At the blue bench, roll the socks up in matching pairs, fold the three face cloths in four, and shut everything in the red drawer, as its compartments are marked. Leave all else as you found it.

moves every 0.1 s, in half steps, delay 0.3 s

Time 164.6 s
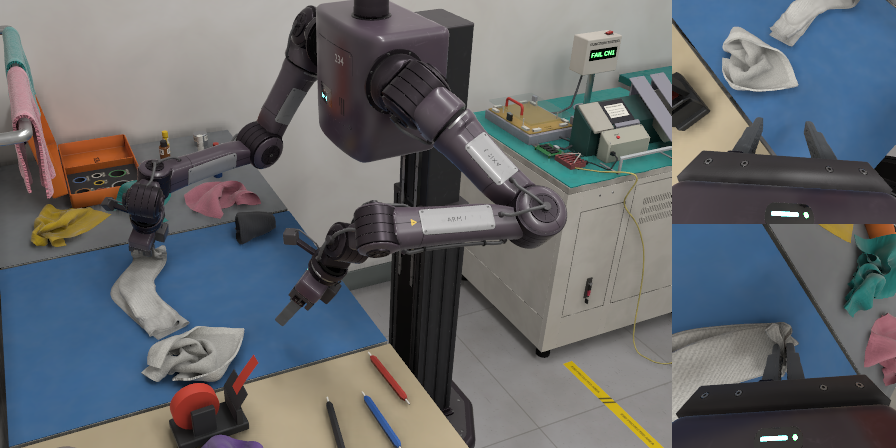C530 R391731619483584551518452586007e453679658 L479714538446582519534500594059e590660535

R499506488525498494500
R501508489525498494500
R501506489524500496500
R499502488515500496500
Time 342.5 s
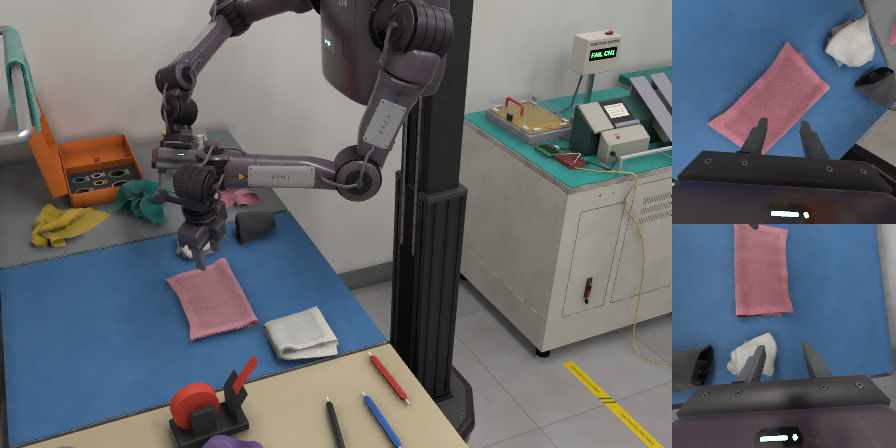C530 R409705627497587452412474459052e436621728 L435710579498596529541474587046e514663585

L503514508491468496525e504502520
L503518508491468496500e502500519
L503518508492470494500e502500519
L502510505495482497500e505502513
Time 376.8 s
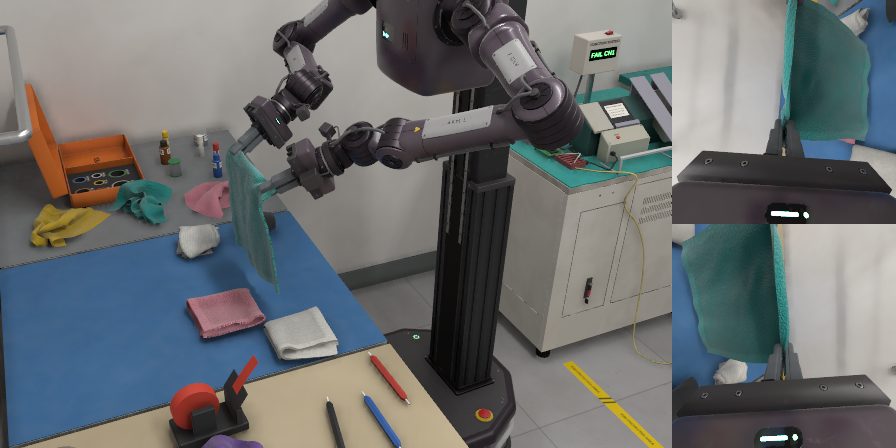C530 R447668615433549445455413478004e474641733 L467668574411546500545587521004e589610531

hold
hold
hold
hold
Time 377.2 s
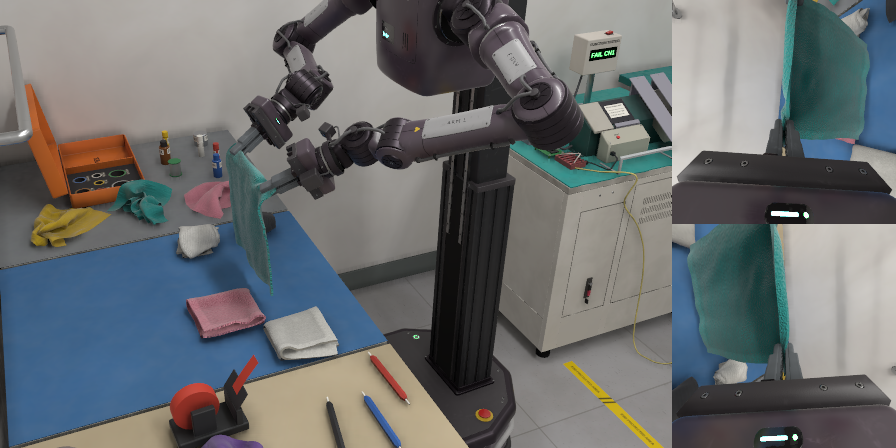C530 R447668615433549445455413478004e474641733 L467668574411546500545587521004e589610531

hold
hold
hold
hold
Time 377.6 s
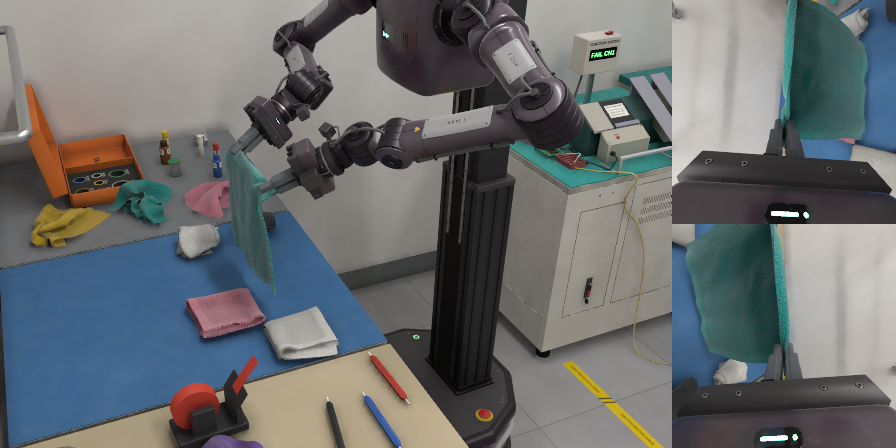C530 R447668615433549445455413478004e474641733 L467668574411546500545587521004e589610531

hold
hold
hold
hold
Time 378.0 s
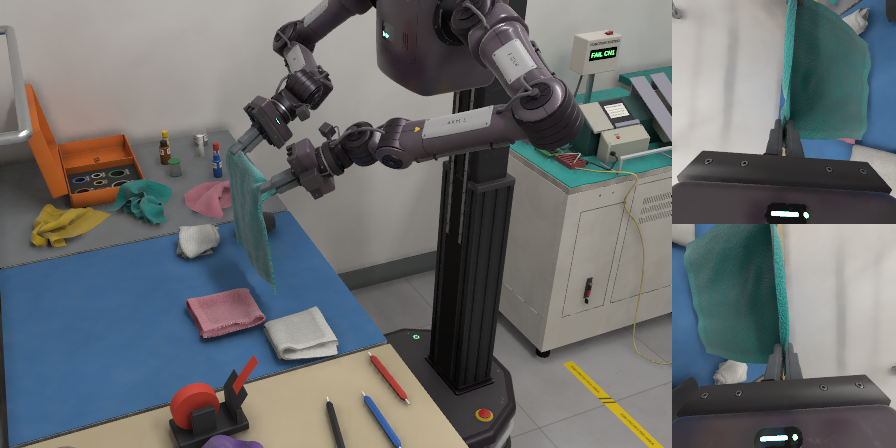C530 R447668615433549445455413478004e474641733 L467668574411546500545587521004e589610531

hold
hold
hold
hold
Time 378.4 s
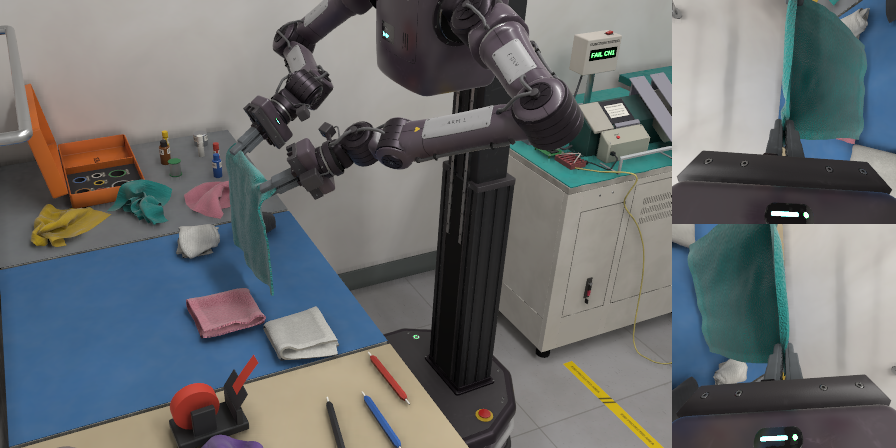C530 R447668615433549445455413478004e474641733 L467668574411546500545587521004e589610531

hold
hold
hold
hold
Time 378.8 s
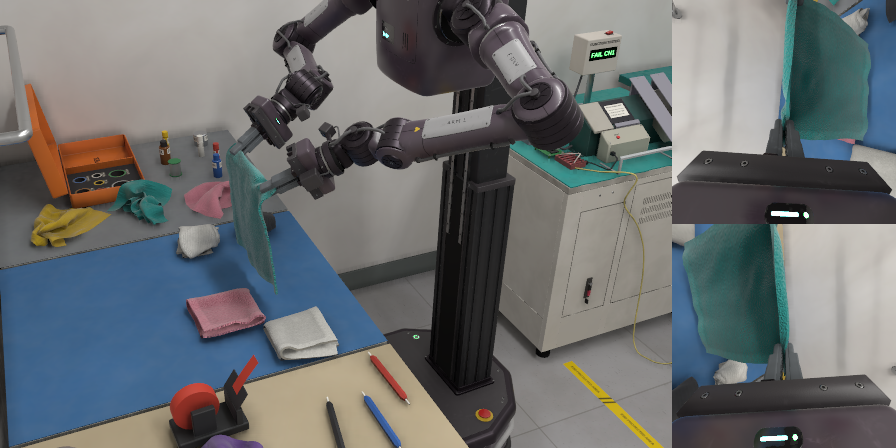C530 R447668615433549445455413478004e474641733 L467668574411546500545587521004e589610531

hold
hold
hold
hold
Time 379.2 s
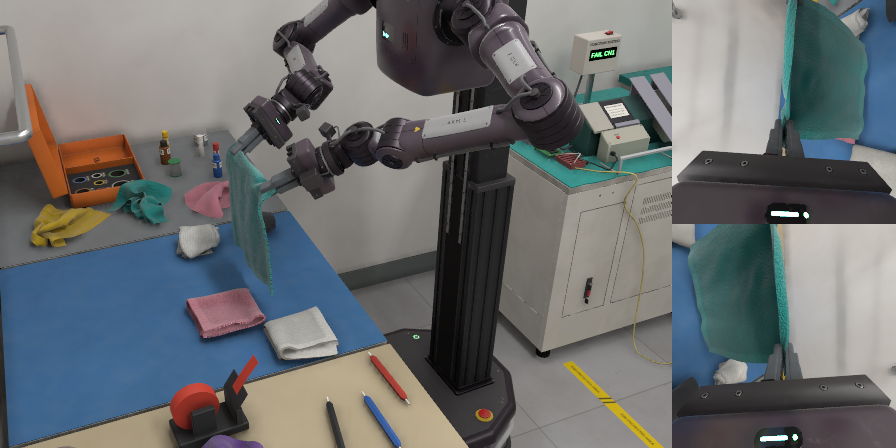C530 R447668615433549445455413478004e474641733 L467668574411546500545587521004e589610531

hold
R503520508500502496500 L504520506502500496500
R508542515502502490500 L510542511504500491500
R513554519503502488500 L513554515505500489500
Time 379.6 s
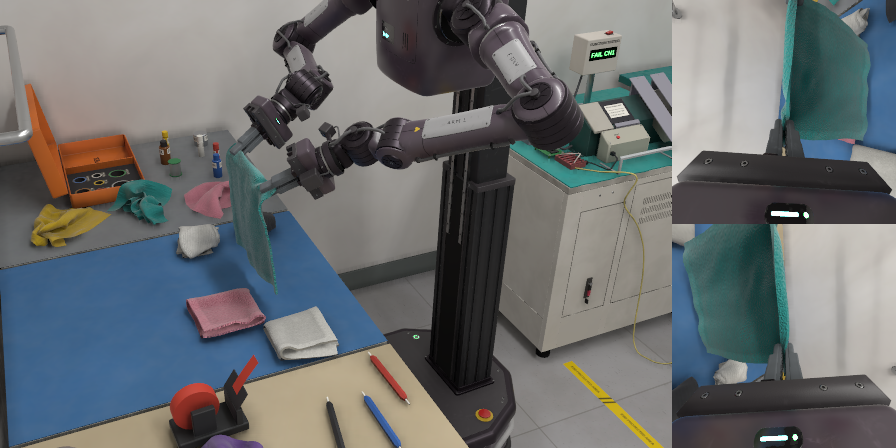C530 R447668615433549445455413478004e474641733 L467668574411546500545587521004e589610531

R517558521505502489500 L517556515505500489500
R525556521507502486500 L525556516507500486500
R535552519507502481500 L534552516509500482500
R541548522509500480500 L542550518510500478500
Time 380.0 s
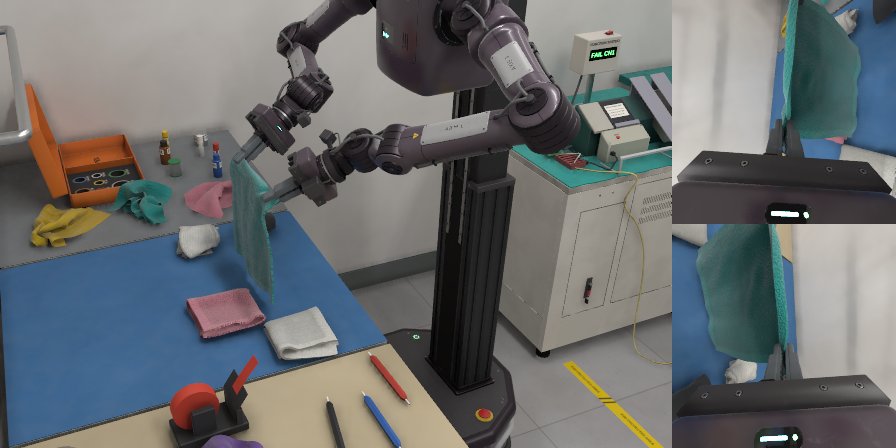C530 R449677618436555447449417476004e478643736 L469677576414552502551583523004e587613532

R544546523510500478500 L548546520510500478500
R546546524508502477500 L550544521510500478500
R548546525510502478500 L550546521510498478500
R550548526511502477500 L551548522511498477500
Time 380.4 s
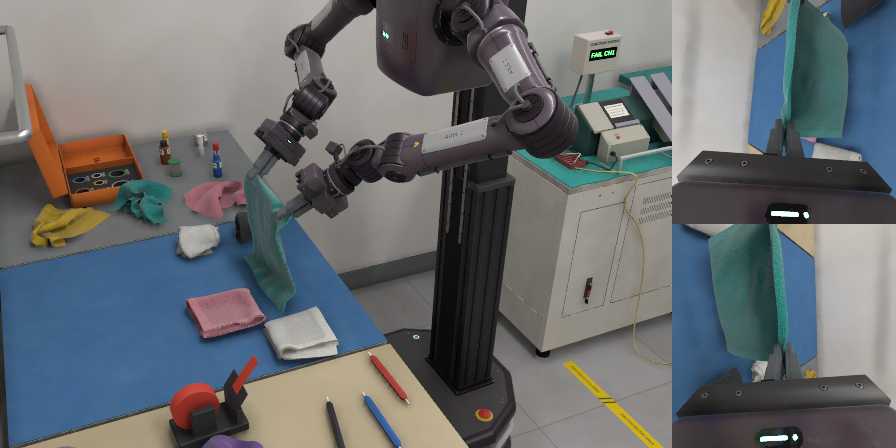C530 R457688622444566451439426471004e484645739 L477688580422563506562573529004e588614532

R552550525510502474500 L553550523512500475500
R554550526510500474500 L555550524512500475500
R552548525512500475500 L553548523512500475500
R543538521512502475500 L543538521512500475500
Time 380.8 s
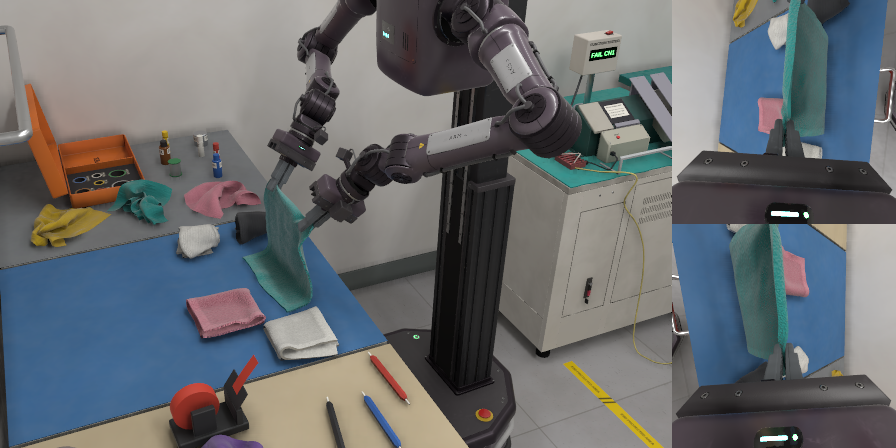C530 R468698627456578456427440466004e494651742 L488698585434574511573560534004e588614532

R530528516512502475500 L533526515512500475500
R516518512508502484500 L516514508508500484500
hold
hold
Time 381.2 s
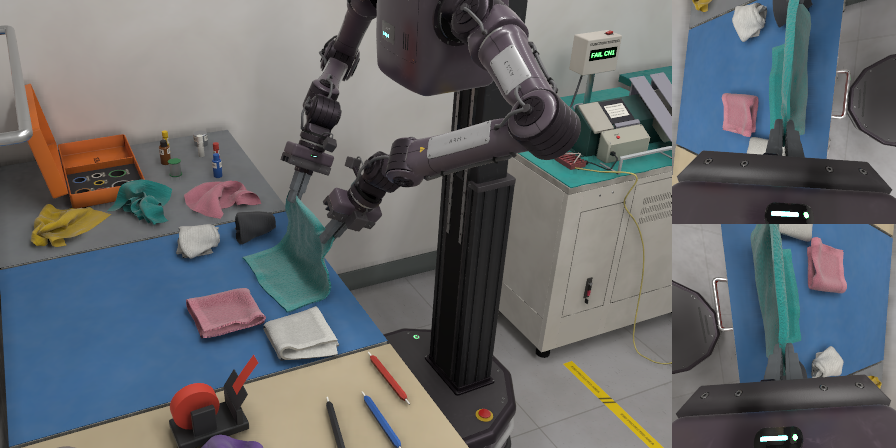C530 R478706632471588463418457461004e513659739 L498707590448584518582542538004e587616533

L500500500
hold
hold
hold
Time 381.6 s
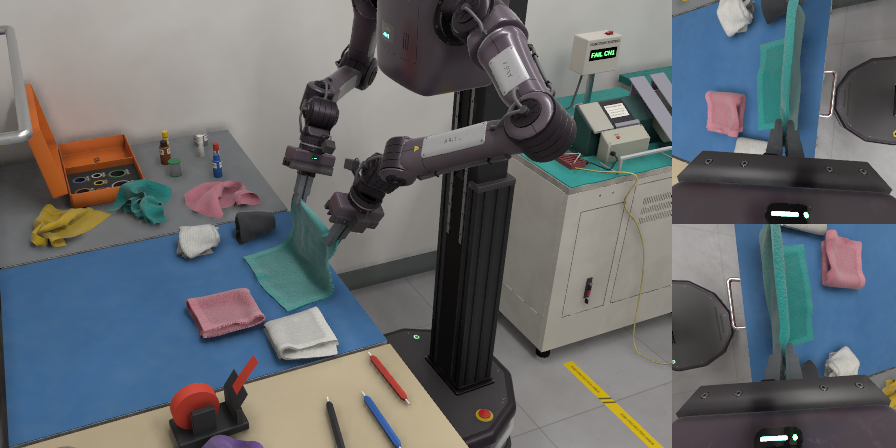C530 R480708633475591465416462461004e516660737 L499708591452586519584538539004e586616533

hold
R490508498503500493500 L494508495503500493500
R479516492507500486500 L487516490507500486500e466508497
R474522490509502482500 L481522484509500482500
R468526487509502482500 L477526483509500482500
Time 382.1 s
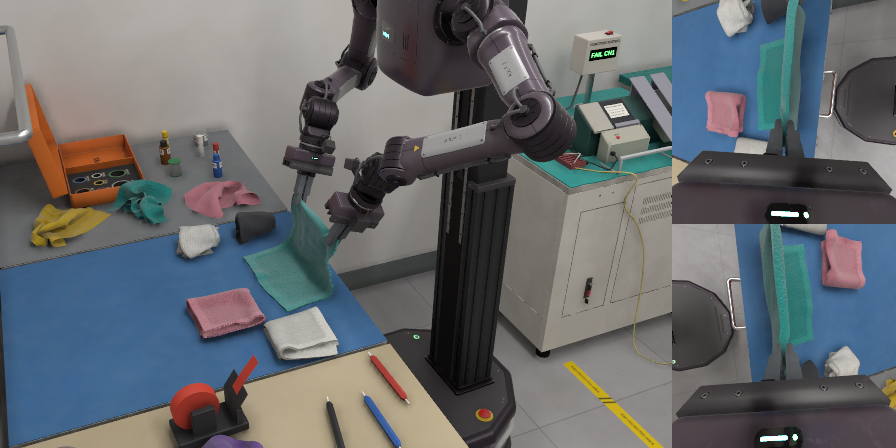C530 R479708633476591466416463460004e516660737 L499708591453586520584537539004e586616533

R466530488509502482500 L474530481507500481500
R462532486510500483500 L474534481508498479500
R460536486510500483500 L471536482508498479500
R460538486509502482500 L471538482508500479500
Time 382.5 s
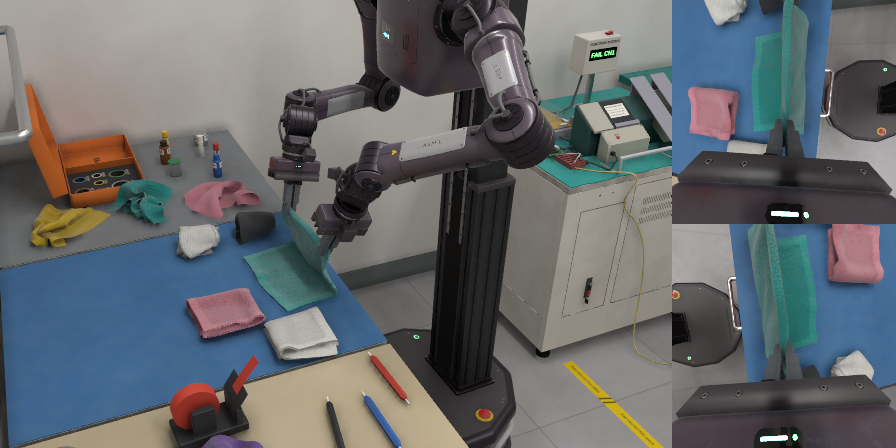C530 R472714629490595472411478459004e531668711 L494714587466590526589522540004e576620533

R464536487509502482500 L474538481509500482500
R468536489510500485500 L479538483509498482500
R471534491510500485500 L483538485507498481500
R472532493508502484500 L484536488506500483500
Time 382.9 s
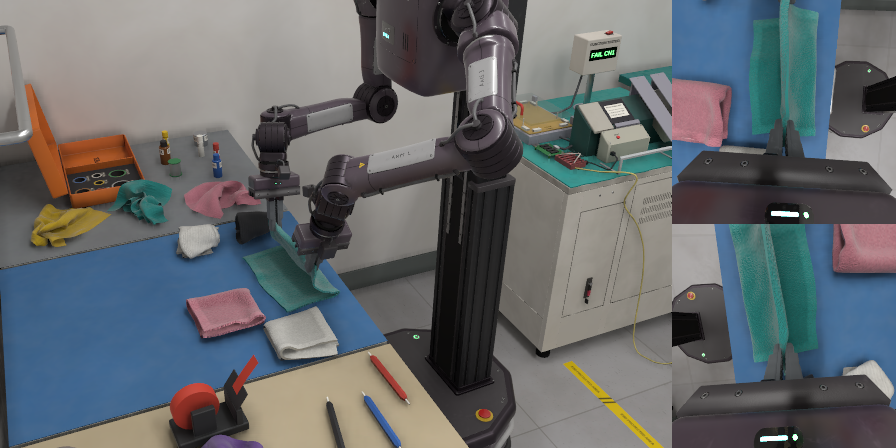C530 R464723626504597478410494458004e525668694 L487722584478592532591507541003e564626536

R474532494505502489500 L485534489504500486500
R476530495505502494500 L487532490502498490500
R480524500504500495500 L491526491503498493500
R486516502504500495500 L494518493503500493500
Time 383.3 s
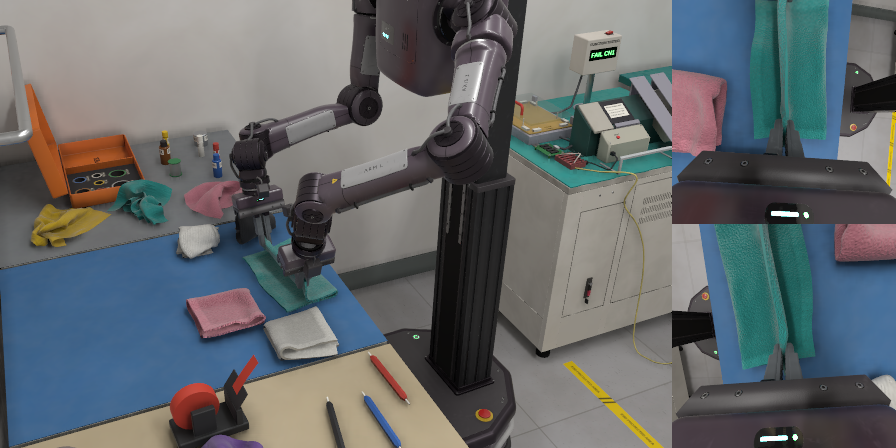C530 R459731623515597483410506458004e514666687 L483730582489593536591495541003e554630540

R490508502504502497500 L498508495
hold
hold
L504500497
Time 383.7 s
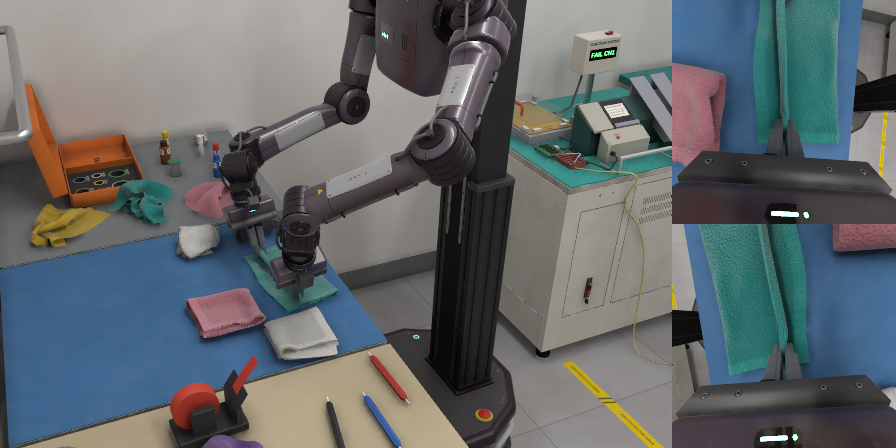C530 R457735622518597485410510457004e509664686 L481735581492592538590490541003e550632543

hold
Re474492503
Re458488509
Re451488510
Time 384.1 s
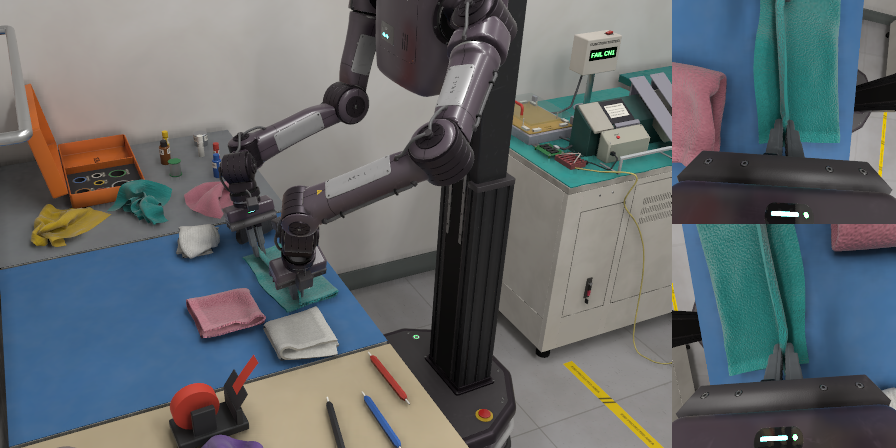C530 R457735622518597485410510458004e508664686 L481735581493592538590490541003e549632543

Re450486512
Re450484512
Re447482513
Re447480513
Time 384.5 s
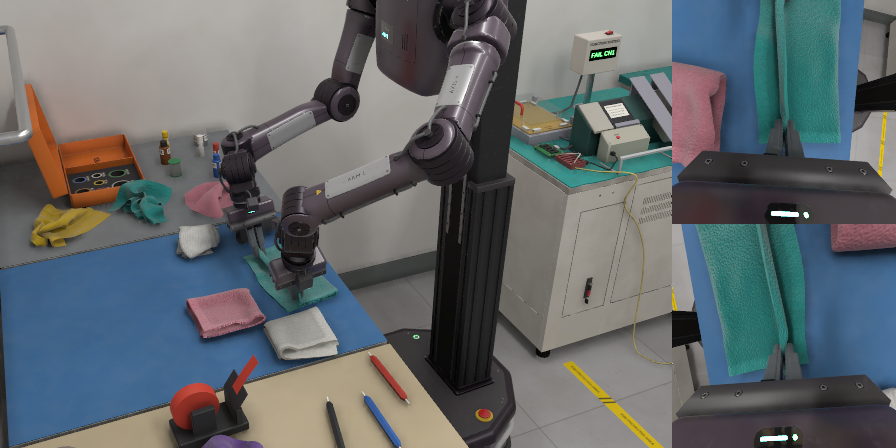C530 R457735622518597485410510458004e501662689 L481735581493592538590490541003e549632543

Re449476514
Re450474512
Re451474510
Re454472509
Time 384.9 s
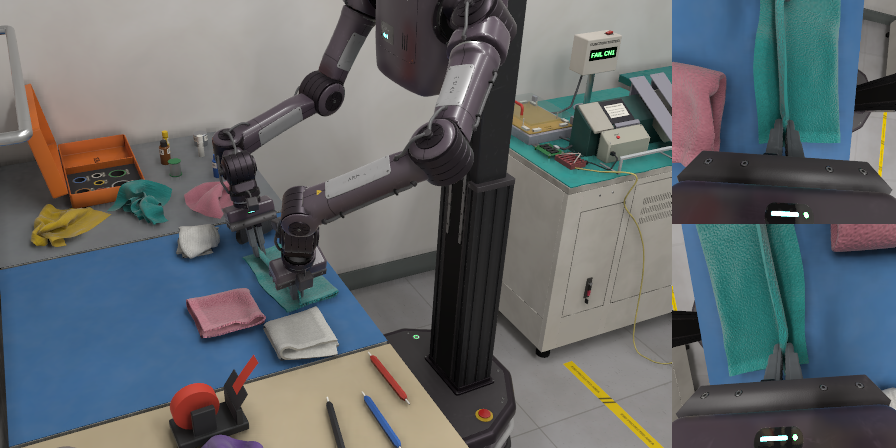C530 R457735621518597485410510458004e491659692 L481735581493592538590490542003e549632543

Re455470507
Re455468505
Re456468504
Re459466503
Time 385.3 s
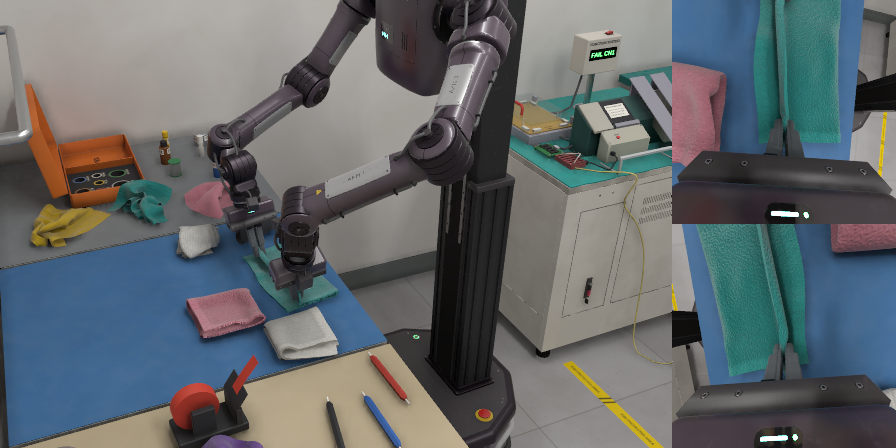C530 R457735621518597485410510458004e482654696 L481735581493592538590490542003e549632543

Re461464499
R495498506e461462497
Re465462494
Re466462493
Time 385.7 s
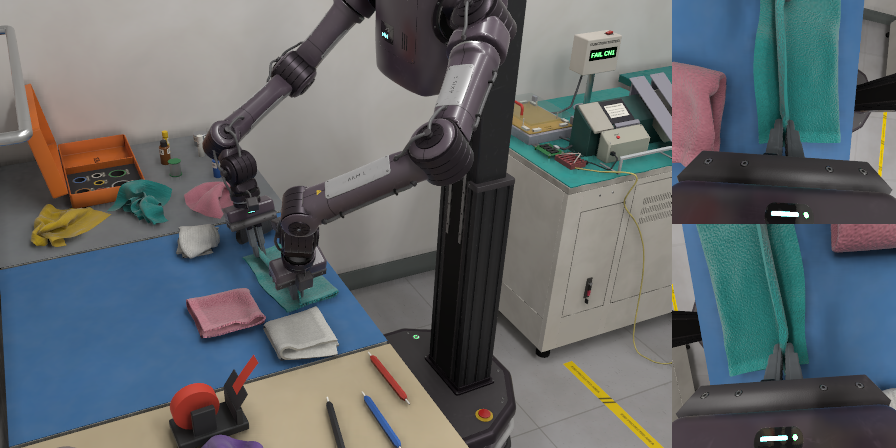C530 R457735621518597485410510458004e474648697 L481735581493592538590490541003e549632543

Re467460491
Re470460488
R492496507500500500540e477466489 L500496496501498498540
R490492506500500500540 L498492495501498498540
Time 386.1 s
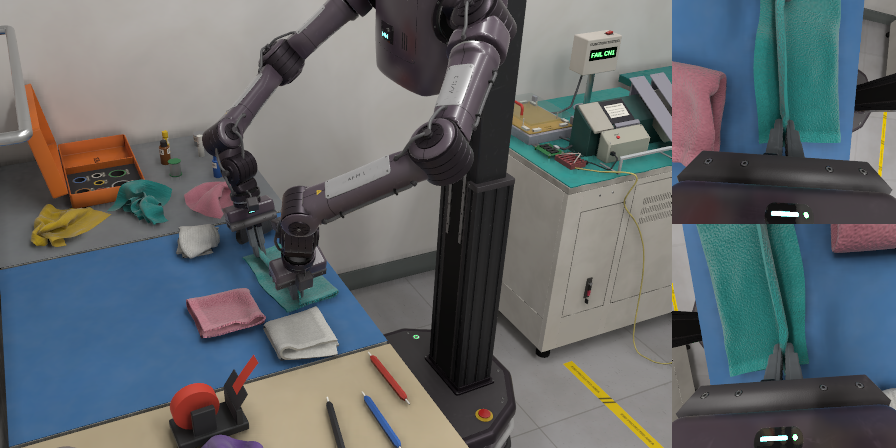C530 R457735621518597485410510458004e467640697 L481735581493592538590490541003e549632543

R490492506502502501540 L497490496498500499540
R494494504500502500540 L498494499500500500540
R500496500500500500540 L500498504500500500530
R499498502500500500539 L501498503500500500500
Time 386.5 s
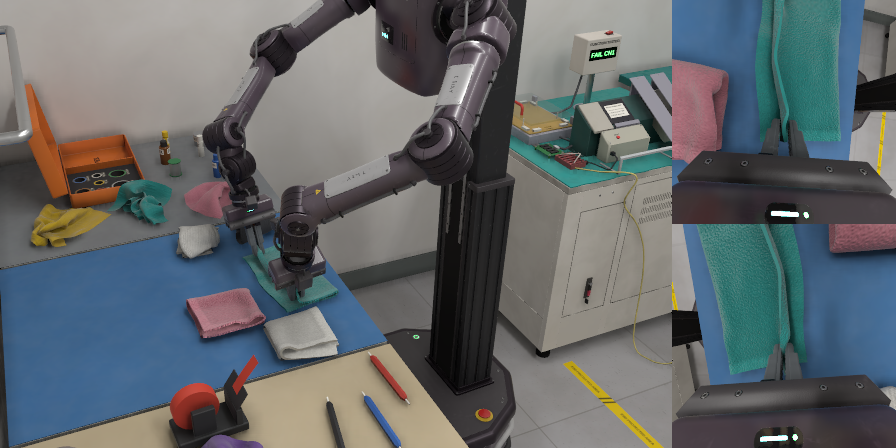C530 R456734622518597486410510458004e464636697 L480734580493592538590490542026e549631543

R501488503499500502500 L502486501
R499470506498500504500 L504468497498500504500
R498450508497500505500e484478525 L504450495497500507500
R497438512497500507500e479470530 L505438494497500507500
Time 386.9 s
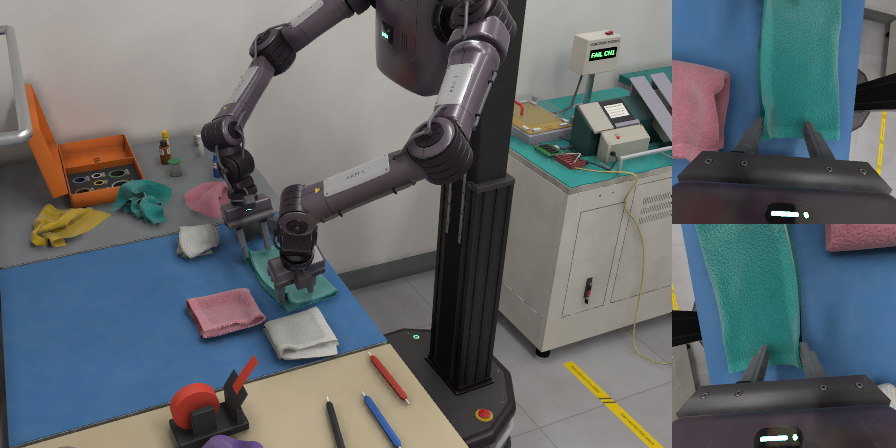C530 R455733622518597485410510458048e464635697 L480733580493592538590490542056e549631543

R496442518494500508500 L504442497499492502500
R492452525489500508500 L501458503503478495497
R489460537489500510500 L498470508503468488500
R487464551488498512500 L494474513503464488500
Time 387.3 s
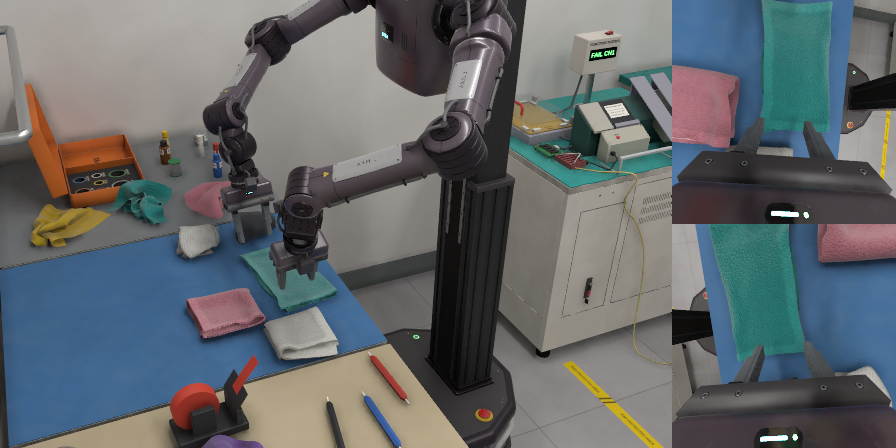C530 R455722623513598483409505458057e461631703 L481722578489593536590494543056e554627539

R484468561486498511500 L495476515503466488500
R484468567486500511500 L495478515503466488497
R484472567486500511500 L495480515504466486495e486498502
R483474563486498511500 L495482515504466486500
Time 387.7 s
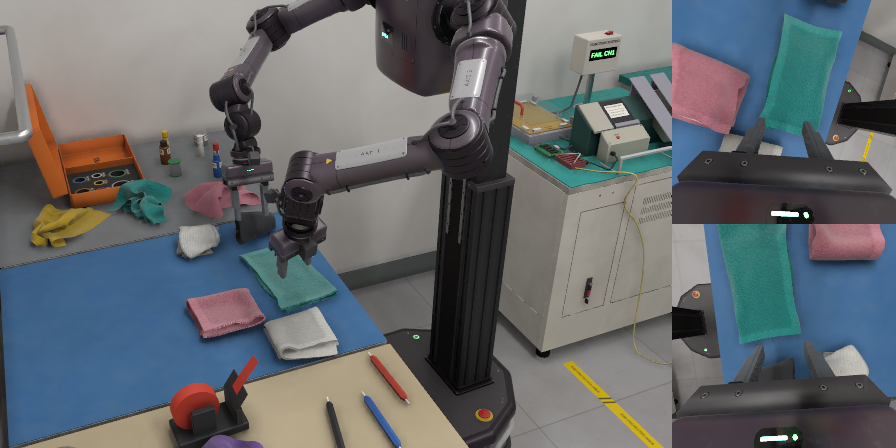C530 R451713634504596473410492457057e461626724 L480715580487593535574485565053e556626537

R485476555486498511500 L494484513503464488500
R489480546486500511500 L495488511503464488500
R494486531489500508500 L498492508502474490500
R498494513496500505500
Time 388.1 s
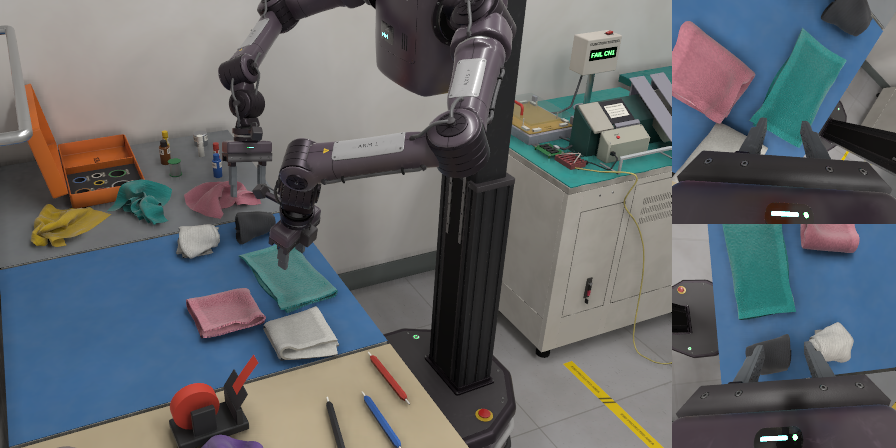C530 R447707648496593463411480458057e467620743 L478711583487593534552477582048e555626538

L503500499500498500497
R501500498 L502500496500500500497
hold
L502498501
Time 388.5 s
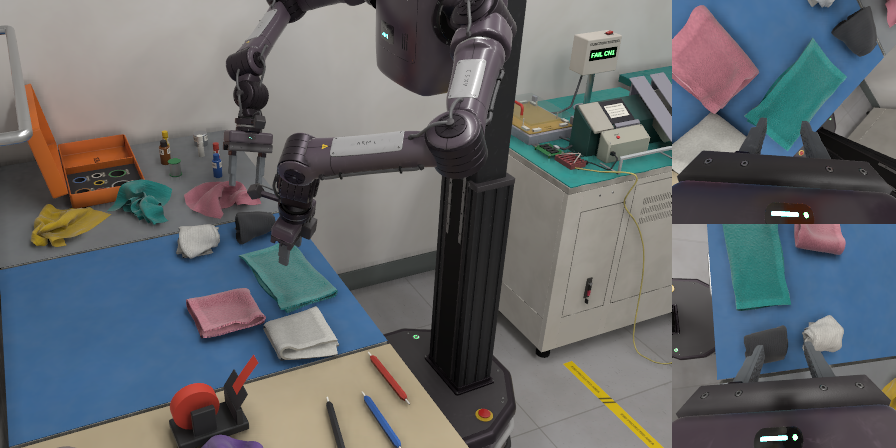C530 R446705652492591459412474459057e470618750 L478710584487593534541474588048e555626538

L504498502500500500497
hold
hold
hold
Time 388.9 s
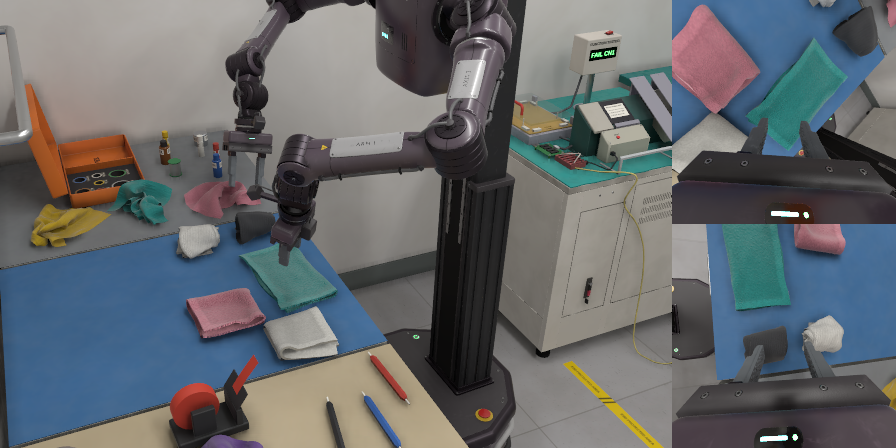C530 R446705652492591459412474459057e470618749 L478710584487593534541474587045e555626538

hold
L502500501
R500500500 L500500500
R500502500 L500500500
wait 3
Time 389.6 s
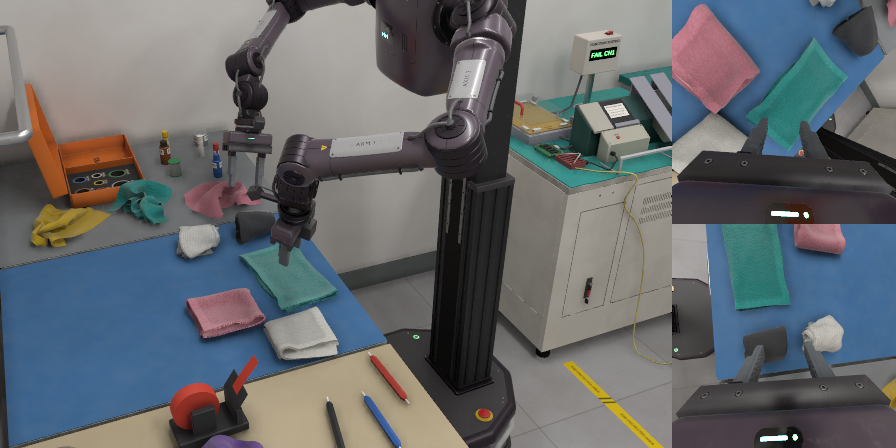C530 R446706652492591459412474459057e470618749 L478711584488593534541474587045e554626538

L494504517493486497500
L487512536486474491500
L482516551485470490500
L477516558485468490500
L474516565485468490500
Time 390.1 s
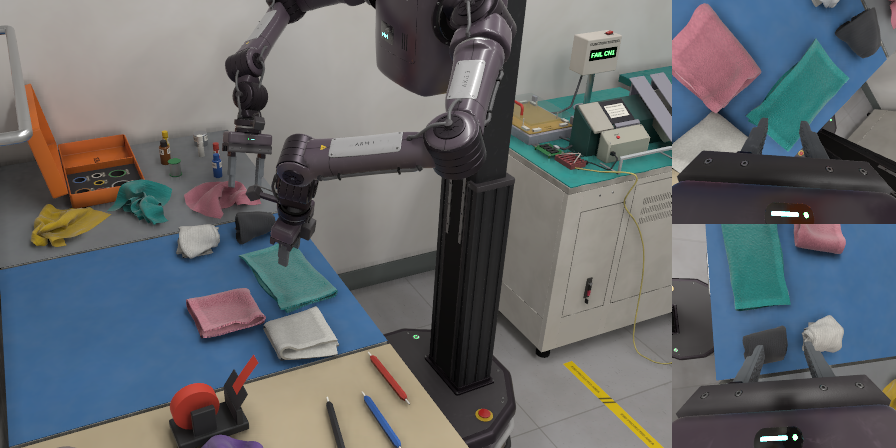C530 R446706652492591459412474459057e470618749 L477711586487595530534476591045e551628540

L472516569485470490500
L475518572485470490500
L475520572485468490500
L476522570485468490500
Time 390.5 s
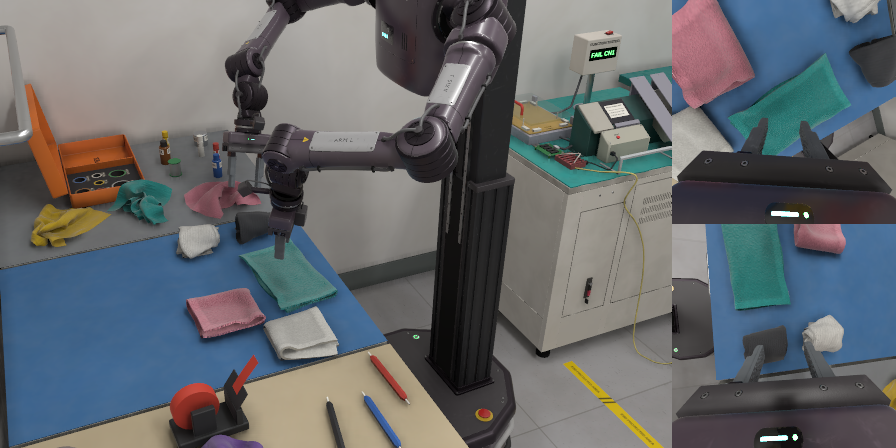C530 R446706652492591459412474460057e470618749 L472715598489598517513484598045e541633547

L477524567486470491500
L479526559486470491500
L482526551485468490500
L487526541485468490500
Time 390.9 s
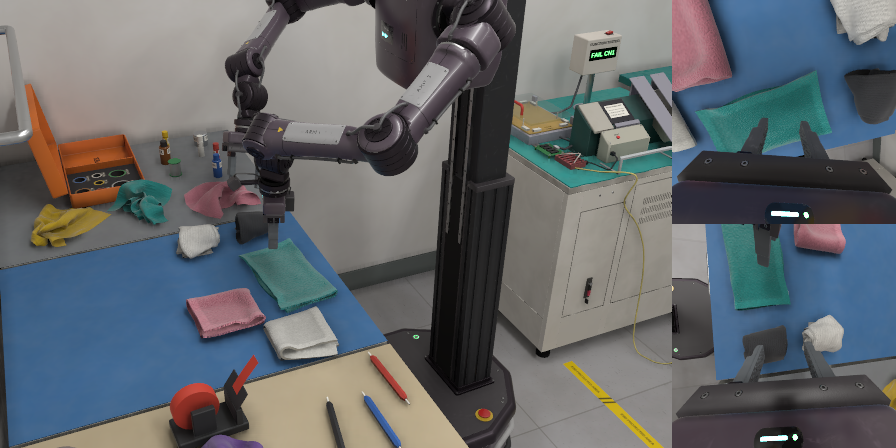C530 R446706652492591459412474460057e470618749 L465721615495600502485498599045e523638570

L493528530486472491500
L496538518492484494500
L497548512498494499500
L499548506
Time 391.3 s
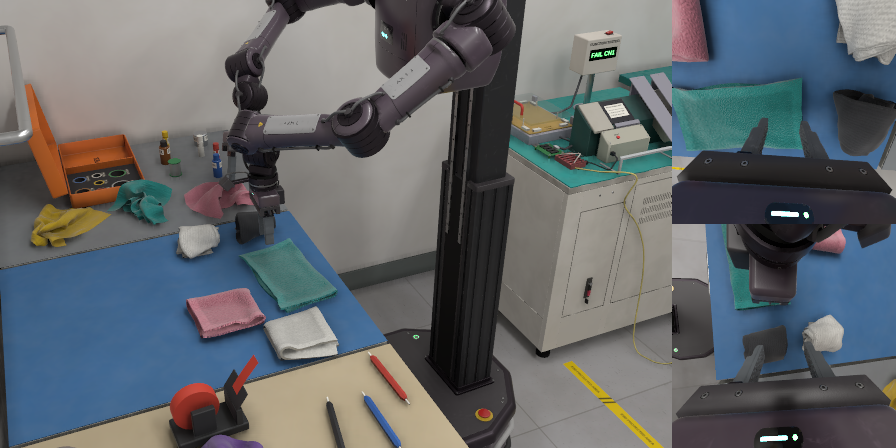C530 R446706652492591459412474460057e470618749 L461727626504599490462511592045e513637591

L500538504
L500520504
Le509512509
Le519524502
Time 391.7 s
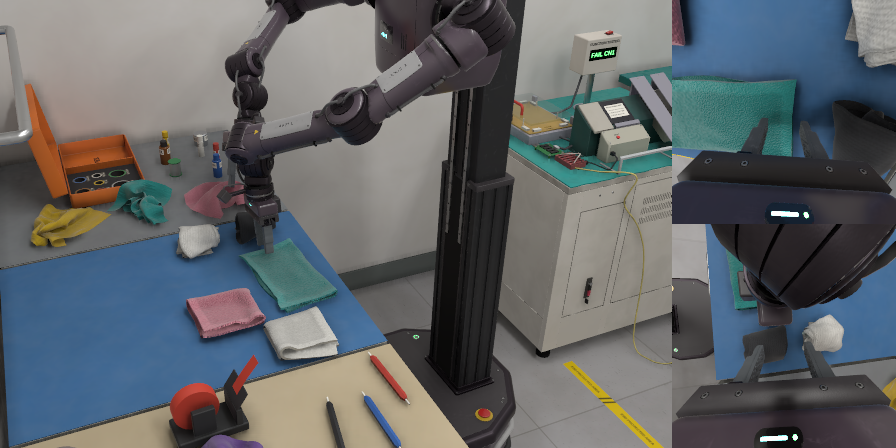C530 R446706652492591459412474460057e470618749 L460737629506599488458513590045e513638600

Le521526501
Le521526503
Le522526504
Le524526505
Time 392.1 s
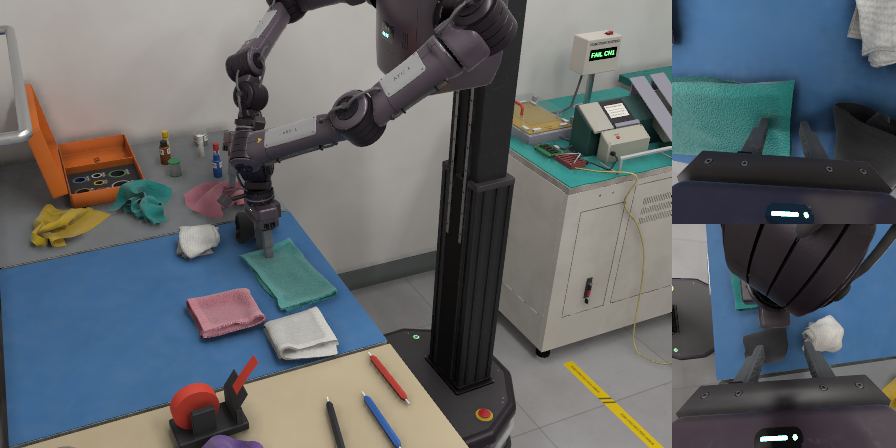C530 R446706652492591459412474459057e470618749 L459738629506599488458513590044e516642600

Le526524506
Le525524508
L504504502500500500494e523520508
L504504500498500499500e509510509
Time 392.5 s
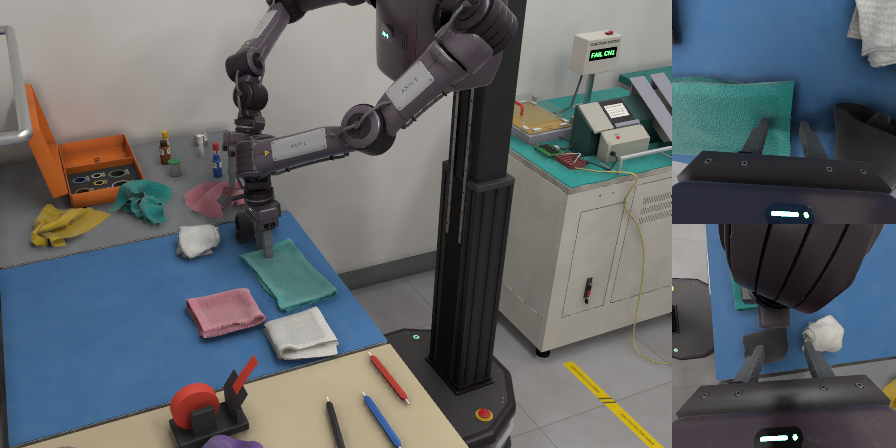C530 R446706652492591459412474459057e470618749 L459738629505599488458513590044e522648600

L506504496496500498488e498500508
L507504494495500497500
L508504488495500497488
L510504485495500497500
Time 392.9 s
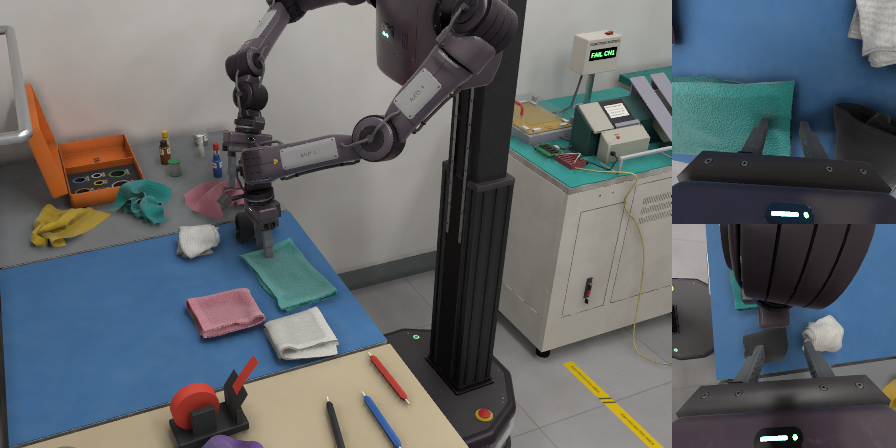C530 R446706652492591459412474460057e470618749 L459738629506599487458514590044e525651601

L510502485495500497490
L510502483496500498490
L509502486498500499495
R503498499 L508502488
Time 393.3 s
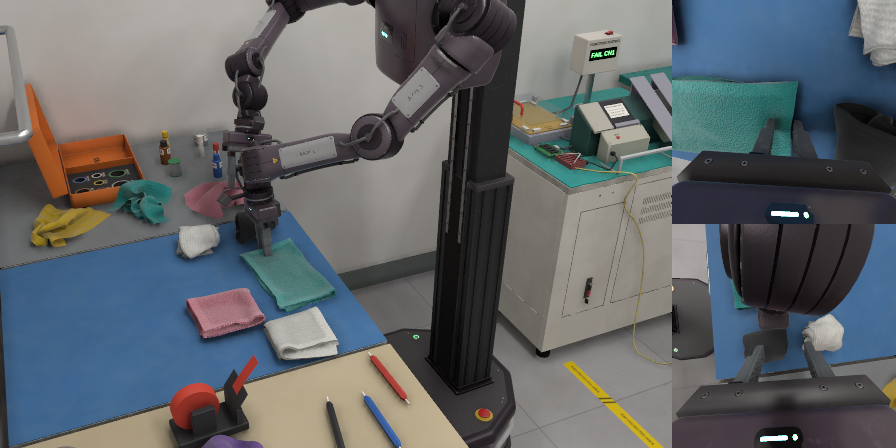C530 R446706652492591459412474460057e470618749 L460738629508598484459518589020e525650602

L508502488500500500493
L510502485505500503494
L509502486509500504495
L509500486509500504495
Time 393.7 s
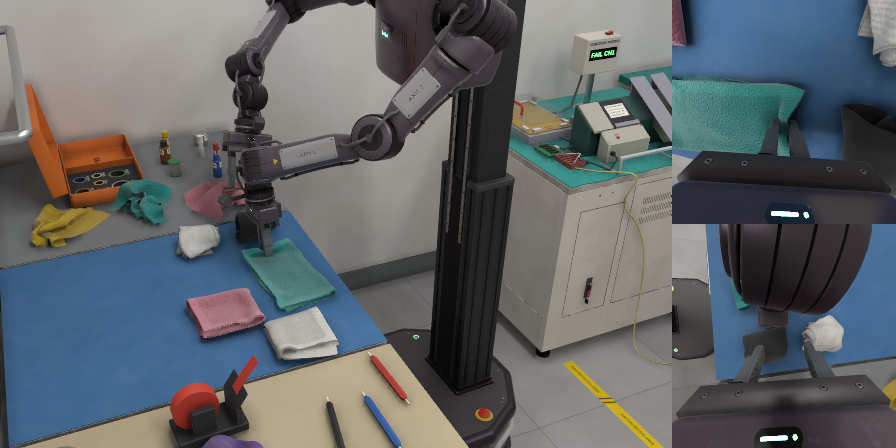C530 R446706652492591459412474460057e470618749 L460738627508598483459519589010e525651601

L508500488507500503495
hold
L505498494504498502500
L506490492507498503500
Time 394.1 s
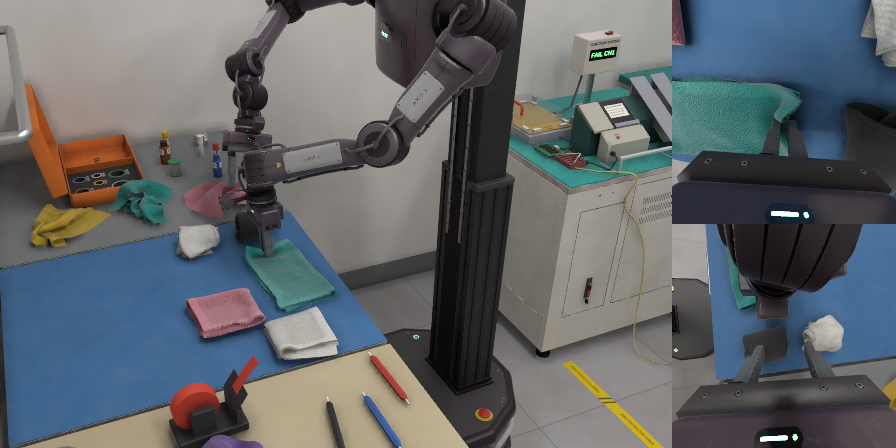C530 R446706652492591459412474460057e470618749 L461738626505599489459512590010e529654597

L507480490511500505500
L505476489513500506500
L504478491511500505500
L503486495
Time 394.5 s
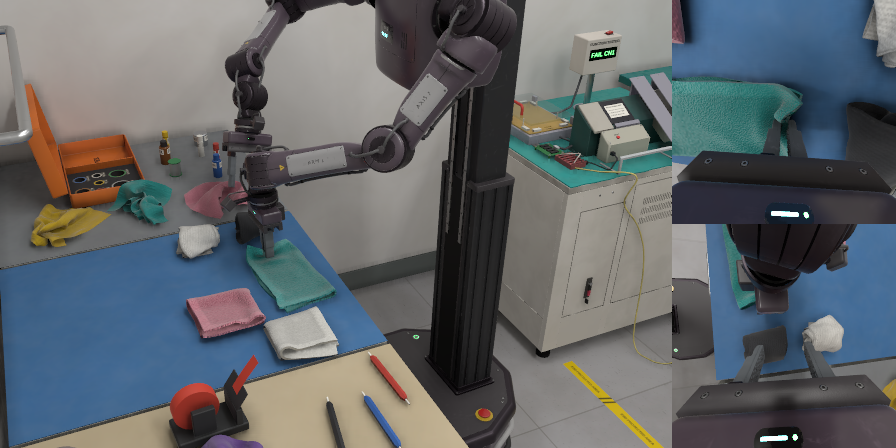C530 R446706652493591459412474460057e470618749 L462736625503600494458507590009e532655594

L503494499502500501500
hold
hold
Le489494495
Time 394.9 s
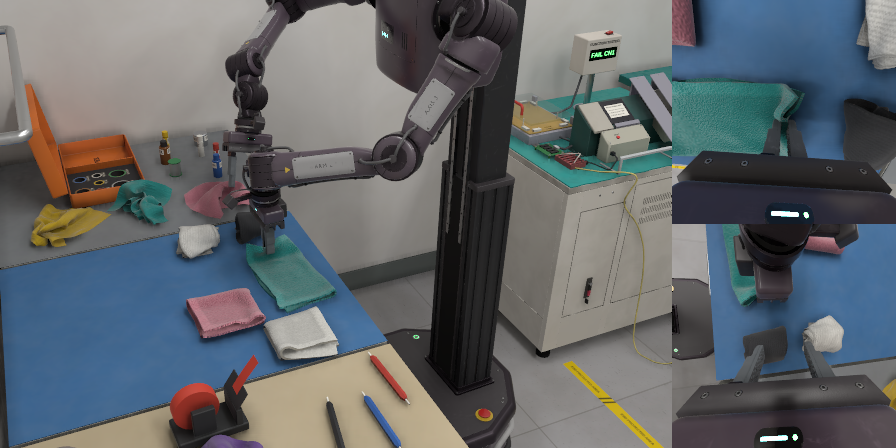C530 R446706652492591459412474459057e470618749 L462733623500600500458500591009e535657592

L503498499e478484485
Le470476479
Le466470477
Le466470477
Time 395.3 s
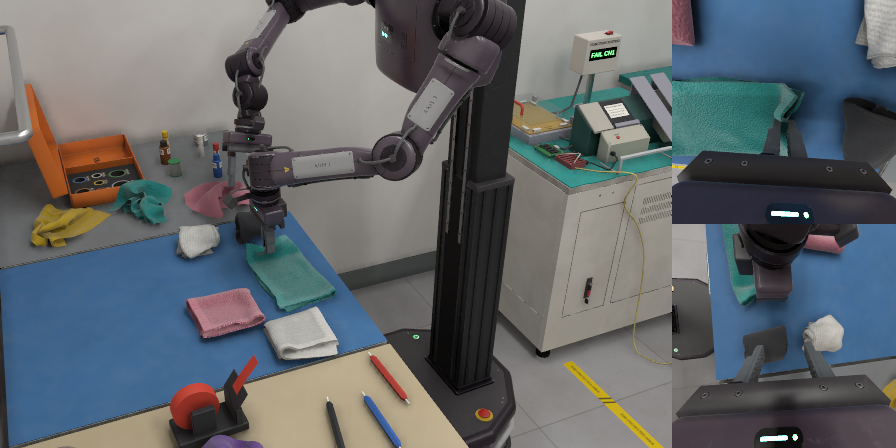C530 R446706652492591459412474460057e470618749 L462733624500600500458500591009e533655591

Le467468480
L503498499e468468483
Le469466485
Le469466485
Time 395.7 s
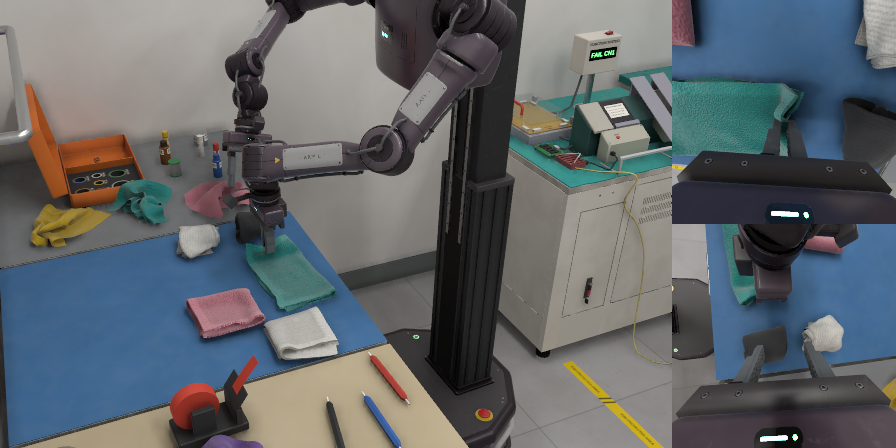C530 R446706652492591459412474460057e470618749 L462733623500600500458500591009e527649585

Le470464488
Le471464491
L504494497502500501500e475464488
L511472485505500503500e496474463
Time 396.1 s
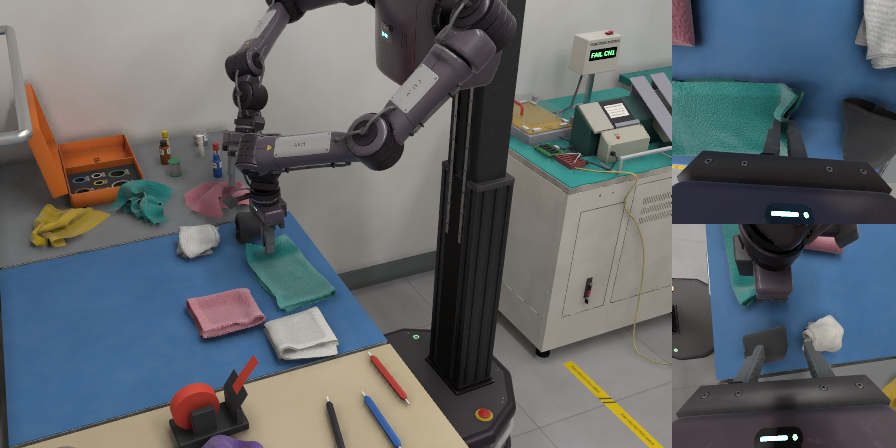C530 R446706652492591459412474460057e470618749 L462733623500600500458500591009e521642582

L518450471509500504500
L521446466509500504500
L521454466509500504500
L519464469507500503500
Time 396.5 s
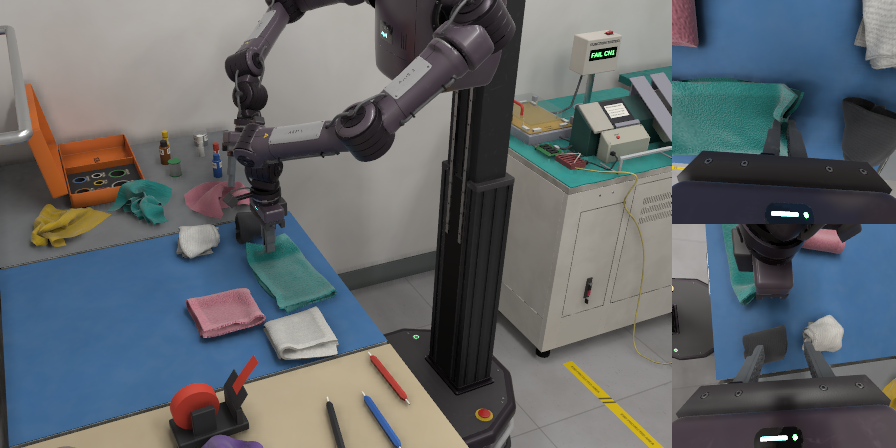C530 R446706652492591459412474460057e470618749 L463729621499600502458498591009e520637573

L521472470507500503500
L523478466507500503500
L523484460509500504500
L524490458512500503500
